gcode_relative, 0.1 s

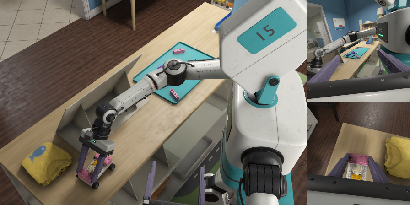R 620 161 52, 23 52 -83, 92 -40 1, 63. L 280 224 303, 5 -100 -7, -100 -5 0, 128. Base. Camera 257 709 1099, 13 -67 -73, -98 -20 0

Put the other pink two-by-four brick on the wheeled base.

T1 G91 G1 X0.9 Y0.1 Z3.9 A0.6 B-0.4 C-0.1 S77.6
